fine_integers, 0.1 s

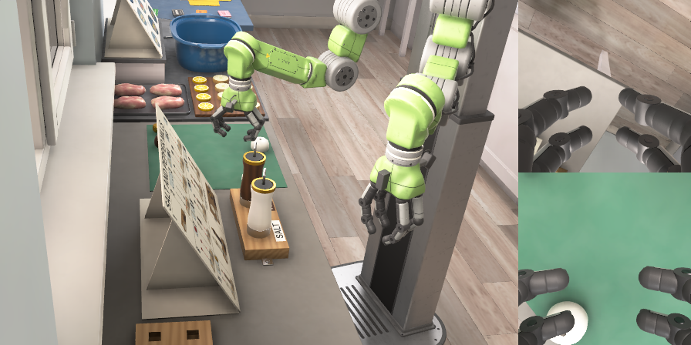R 411 -182 69, 0 0 -100, 79 -61 0, 48, tips 19 -32 130, 18 32 130, -18 32 130, -18 -32 131. L 383 502 229, 0 0 -100, -26 97 0, 21, tips 18 18 147, 18 -18 147, -18 -18 146, -18 18 147. Base. Camera 994 1253 887, -36 -78 -51, -92 37 8
41105,-18247,6893,-28150,-13879,-15,4821,1856,-3222,13046,1842,3199,13039,-1842,3205,13048,-1842,-3163,13056,38347,50169,22945,4141,-31100,-24,2085,1834,1846,14662,1842,-1839,14690,-1842,-1792,14639,-1842,1805,14662,0,0,0

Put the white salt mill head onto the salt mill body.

39300,-18949,6379,-25388,-18453,3,4851,1855,-3170,13049,1842,3239,13040,-1842,3221,13050,-1842,-3179,13056,38370,50182,22922,4139,-31093,-27,2117,1833,1831,14658,1842,-1877,14617,-1842,-1731,14638,-1842,1786,14658,-4,-8,-1
